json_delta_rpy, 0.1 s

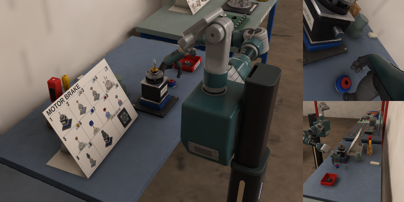R 444 -495 815, 1 0 -100, 84 55 1, 59, tips 15 10 124, 24 83 126, 7 83 125, -10 40 66, -21 39 59. Base. Camera -276 972 1803, 41 -71 -57, -88 -48 -2

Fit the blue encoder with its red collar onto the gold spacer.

{"arm": {"position": {"x": 0.0, "y": -0.1, "z": -0.4}}}
